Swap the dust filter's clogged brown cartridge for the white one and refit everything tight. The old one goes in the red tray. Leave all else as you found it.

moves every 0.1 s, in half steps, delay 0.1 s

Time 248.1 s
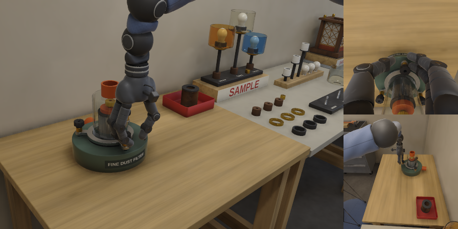C525 R483615451499600500421500439032t500474676i515525678m485533680e566491512

R448500522m500488498
R438498496m500494499
R470498484m500499500
R512496486m500502500
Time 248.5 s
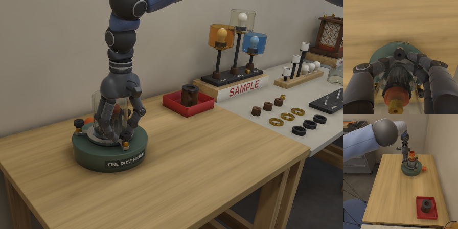C525 R472615455500600500420500440029t500473676i515526678m485522678e562493507

R533496479e507496508
R532496467m500502500
R516498451t500503500
R507498448t500505499
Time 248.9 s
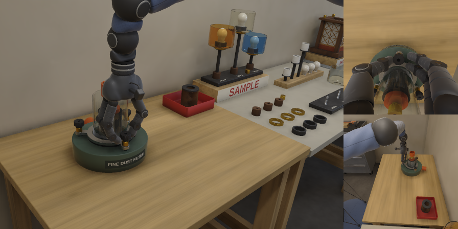C525 R478615451500600500420500440033t500469677i515525678m485524678e562492508

R536498476t500508499
R567498513t500508498e536496549
R539496532t500502499e529498539
R487496531t500499500e501504504
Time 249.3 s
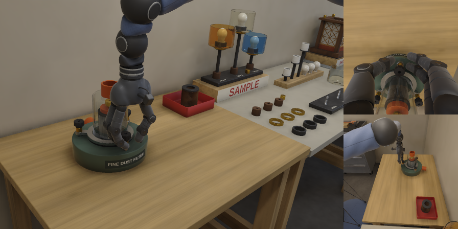C525 R486615448499600500420500440029t500476676i515525678m485528679e566491513

R462500539m500494499e491508492
R461500544m500489498e495508497
R450498522t500499500m500489498e481512479
R438496496e462514453
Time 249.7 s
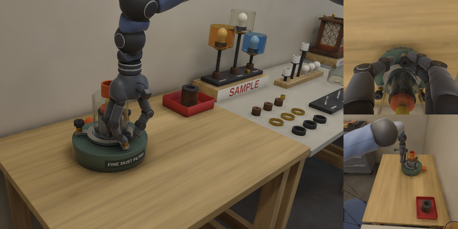C525 R479615455500600500420500440031t500474676i515529679m485526678e564492511

R467498483i500496499m500499500e476510470
R510498484i500499500m500502500e500502500
R533498479
R532496467
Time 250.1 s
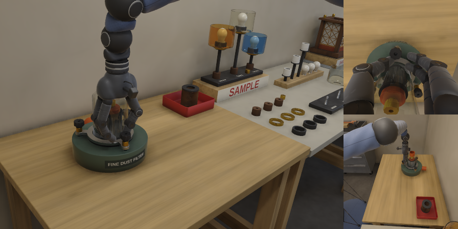C525 R475616454500600500420500440030t500472677i515525678m485524678e563492509

R516496451t500503500
R508498447t500505499
R536500476t500508498
R567498513t500508498e536494549
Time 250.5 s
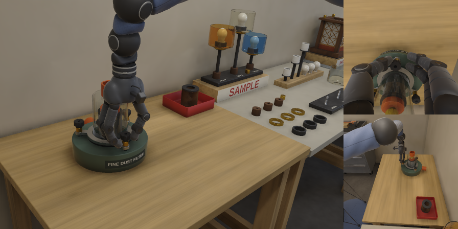C525 R479615446500600500420500440032t500471677i515525678m485525678e562492508

R539496532t500502499
R487496531t500499500
R461500537
R459500544m500489498
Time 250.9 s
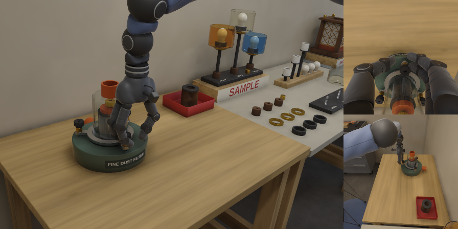C525 R483615451499600500421499439032t500475676i515525678m485533679e565492512

R456498526m500489498
R453498504m500495499e475504466
R479498486i500496499m500501500e481502474
R506496479
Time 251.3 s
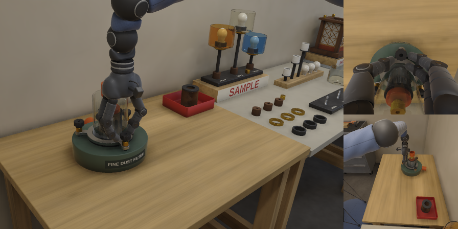C525 R474616456500600500420500440028t500474676i515526678m485523678e562492508

R513496489i500499500
hold
hold
Rt500501500
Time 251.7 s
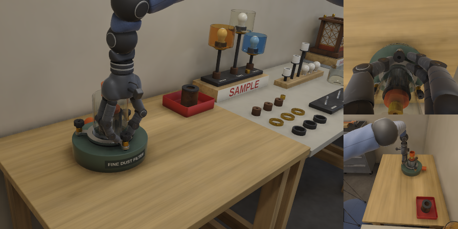C525 R476615454500600500420500440029t500473676i515525678m485525678e563492509

R502498493
R509498482
R515496468t500502500
R510498453
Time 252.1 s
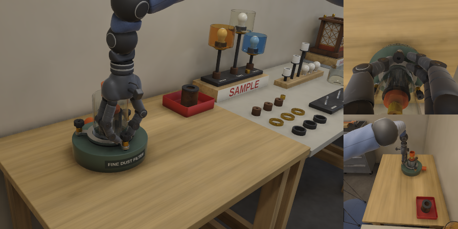C525 R477615453500600500420500440032t500470677i515525678m485525678e563492509

R507498448t500506499
R536498476t500508498
R567498513t500509498e536496549
R539498532t500502499e528496537
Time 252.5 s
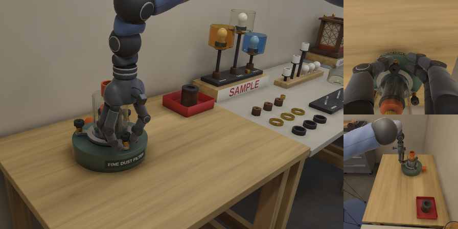C525 R483616446500600501420500440028t500474677i515525678m485525678e565492512

R489496531t500499500
R462500539m500494499
R460500546m500490498
R448498522m500489498
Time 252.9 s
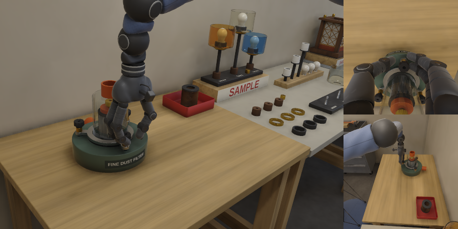C525 R481616454500600500420500439031t500475676i515525678m485530679e565492513

R440498496t500499500
R470500484i500497499m500499500e475506468
R512498486m500502500e499498498
R531496480t500501500e507500510
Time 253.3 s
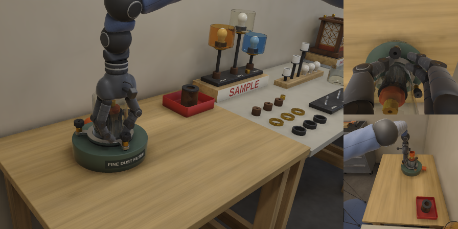C525 R473616455500600500420500440029t500473676i515525678m485523678e562493508

R531496465e501504504
R516496451t500503500e487506485
R505498448t500505499e483506478
R521500474t500508498e501504504
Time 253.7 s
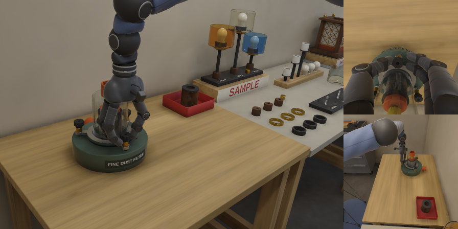C525 R478616448500600500420500440035t500467678i515525678m485525678e561492506

R543498510t500509498e523502533
R529496533t500503499e523502535
R499496536t500499500e509504514
R480498538
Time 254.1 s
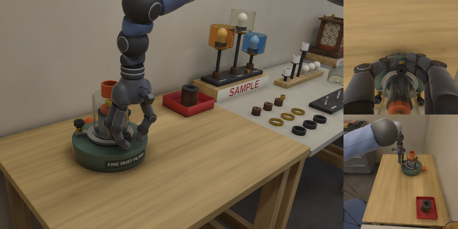C525 R483615450499600500420499440029t500476676i515525678m485530679e565492512

R475500539m500493499
R463498522m500493499
R454498502
R477498486m500499500
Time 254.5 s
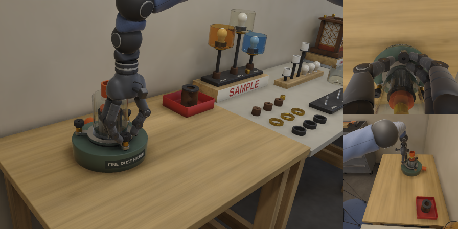C525 R476616456500600500420500440029t500474676i515527678m485524678e563493509

R508498479i500499500m500501500
R524496476
R525498467e496500495
R513498456t500502500e488500483
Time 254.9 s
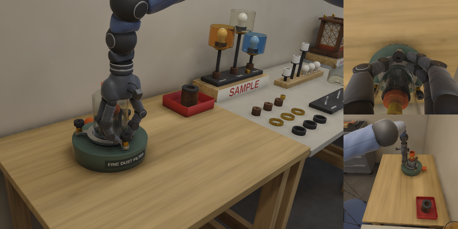C525 R477616453500600500420500440031t500471677i515525678m485524678e563493509

R506498452t500504500
R522498476t500506499
R540498506
R525496528
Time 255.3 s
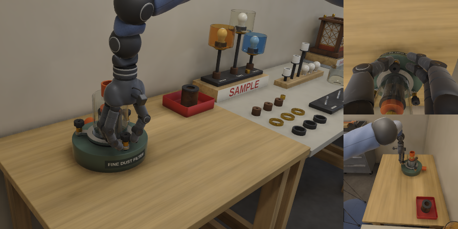C525 R481616447500600501420500440029t500474677i515525678m485525678e564492510

R496496533t500499500
R480498538t500499500
R475500541m500494499
R463498522m500493499e486504483
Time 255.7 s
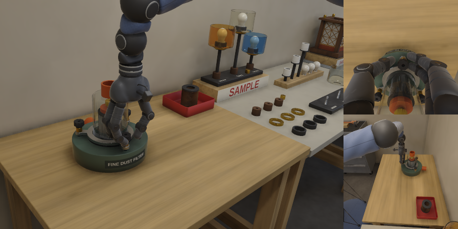C525 R480616454500600500420500440031t500474677i515526678m485528679e565493513

R456498501m500497499
R477498486i500496499m500500499
R508498479m500501500
R524496476
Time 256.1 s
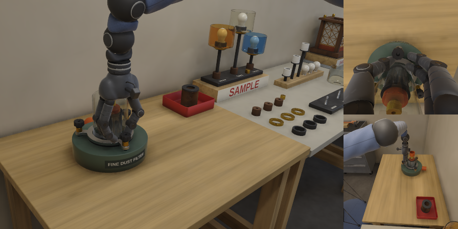C525 R474616455500600500420500440029t500474677i515525678m485524677e563493509

R525496467
R513496456
R506498452t500504499
R521498474e500500500
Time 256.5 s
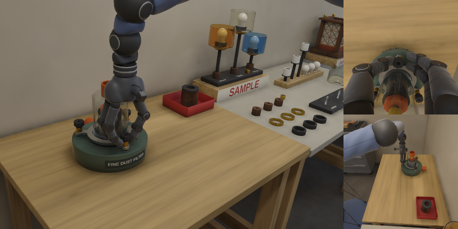C525 R479616448500600500420500440034t500469678i515525678m485525678e561493507

R540498506t500507498e519498526
R525498528t500502499e519500528
R496498535
R478498538t500499500
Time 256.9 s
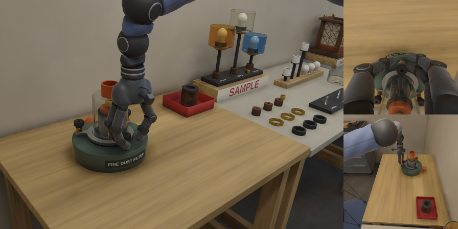C525 R483616450499600500420500440030t500475676i515525678m485529679e565492512

R479498540t500499501m500493499
R487498512
R493498490500496500500m500497499
R495498485500470500500i500495499m500500499
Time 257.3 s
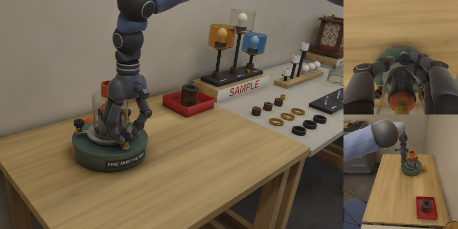C525 R479616454500600500421500439030t500474677i515528679m485524678e565493512

R498496492500440500500m500501500e492482480
R499496496501426502500i500499500e496472480
R499496496501428502500t500505500m500497501
R501498497500456500500t500506500m500495500
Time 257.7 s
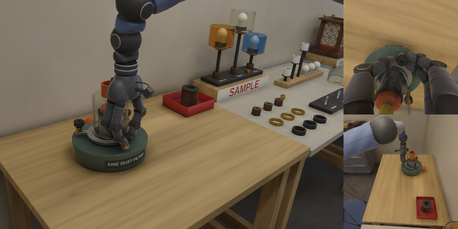C525 R479616454500600500454500411028t500474677i515525678m485525678e564487508

R502498499500484500500t500506500m500495500
R501498497500498500500t500504500m500494500
Rt500510496i500492498m500491497
Rt500518492i500485495m500485494
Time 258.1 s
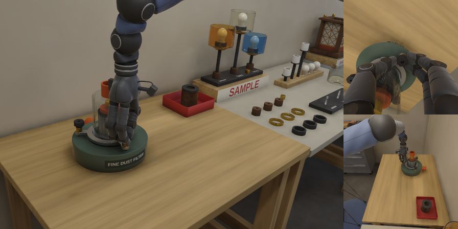C525 R479616454500600500466500406021t500479677i515524678m485521679e564487508

R501498497500504500500t500520490i500484494m500484493
R501496497500518500500t500522490i500484494m500483493
R501496497500536500500t500522489i500484494m500483493
R503496497502544499500t500524488i500482493m500481492
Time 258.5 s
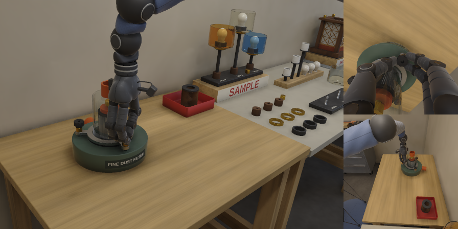C525 R479616454500600500457500410017t500481676i515522677m485519678e564489509

R503494495502544499500t500528486i500479492m500478491e497514503
R501494496500544500500t500531483i500475490m500475489
R501494496500546500500t500533481i500474489m500474488
R501494496502546499500
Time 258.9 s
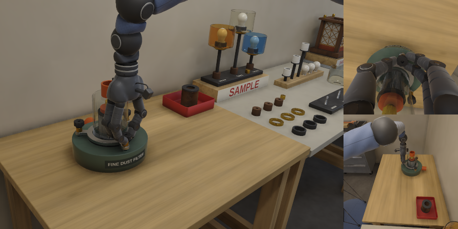C525 R479616454500600500430500429016t500481676i515522677m485518677e564492511

R501494496502546499500e496516501
R501494496501546502500
R501494496501544502500
R499494496500544500500
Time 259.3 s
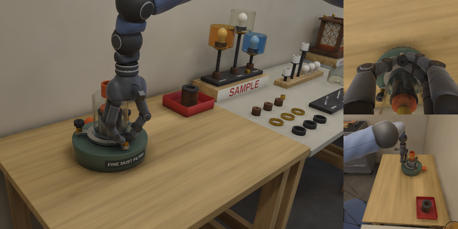C525 R479616454499600500410499456016t500482676i515521677m485518677e565495513

R498494494502544499500
R498494494502528499500e494508495
hold
hold
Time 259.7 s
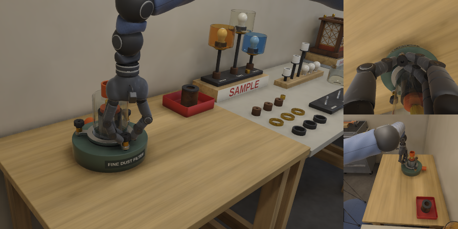C525 R480616453500600500402500478016t500481676i515521677m485518677e564497513

R501498497500500500500
hold
hold
hold
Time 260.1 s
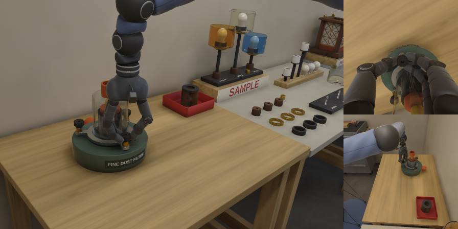C525 R480616453500600500403500477016t500482675i515521677m485518677e564497513

R501498497500500500500
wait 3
Rt500531483m500476490
Rt500516493i500487496m500488496
Rt500499500i500500501m500500501
Rt500498500i500501500m500501500
Rt500498500i500503500m500502500
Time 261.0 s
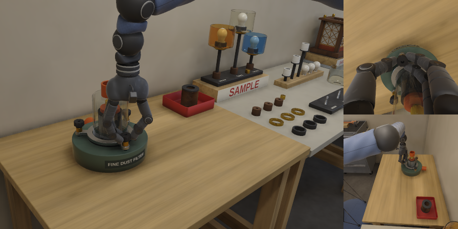C525 R480616453499600500403499477019t500480676i515522678m485519678e565497513

Rt500497499i500504499m500503499
Rt500494500i500505500m500506500
Ri500505500m500507500
Rt500496501i500503501
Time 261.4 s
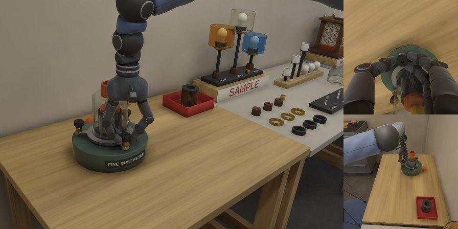C525 R480617453500600500403500477028t500475676i515527677m485524677e565497513

Rt500498501i500499501
Rm500500501
Ri500498500
hold
hold
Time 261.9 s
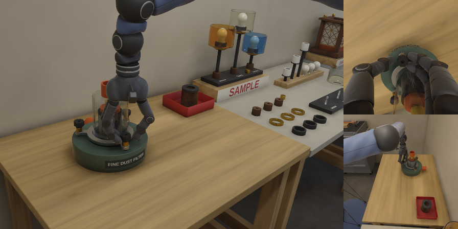C525 R480616453500600500403500477033t500472677i515527678m485527678e564497513

R499484498500502500500e498488492
R499464496500504500500e498460482
R499434496e505444482
R501408496t500499500e513440488
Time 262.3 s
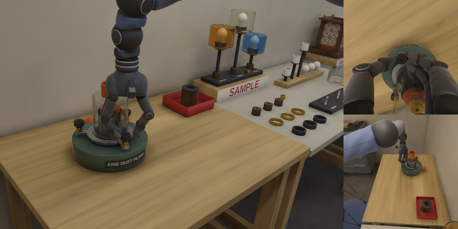C525 R479609453500600500402500479032t500472677i515527678m485527678e566489511

R501390497t500491500i500509500m500509500e518438490
R502384499t500482500i500517500m500517500e517440488
R505388496t500478500i500522500m500522500e522420476
R512394492e529394459
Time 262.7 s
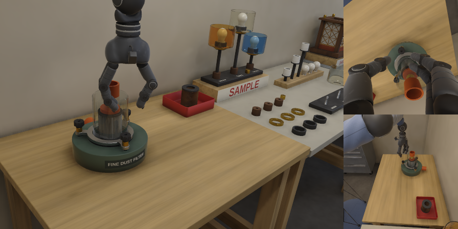C525 R480586453499600500402499479063t500456677i515541678m485541679e571473509

R534408481e537402470
R562430470e541436498
R583450463e541464518
R590462461e539476523
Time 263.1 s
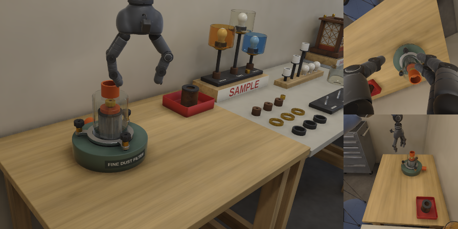C525 R492570448499600500402499479079t500448677i515550678m485550679e581456507

R579470465
R556480472
R530488482
R512496490
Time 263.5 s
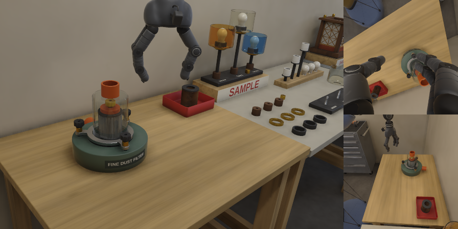C525 R504565442499600500402499479079t500448677i515550678m485550679e587453511

hold
hold
hold
hold
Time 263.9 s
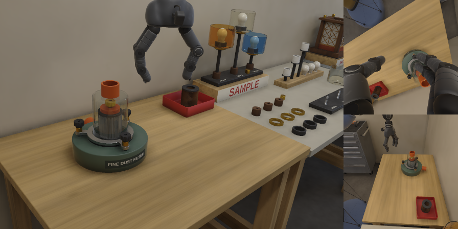C525 R504565442500600500402500479079t500448677i515550678m485550679e587453511

hold
hold
hold
hold
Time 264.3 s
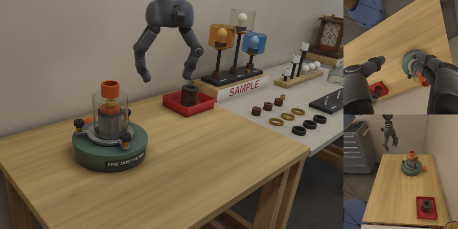C525 R505565442500600500402500479079t500448677i515550678m485550679e587453511

hold
hold
hold
hold
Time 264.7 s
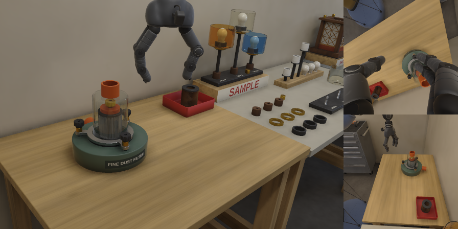C525 R505565442500600500402500479079t500448677i515550678m485550679e587453511

done
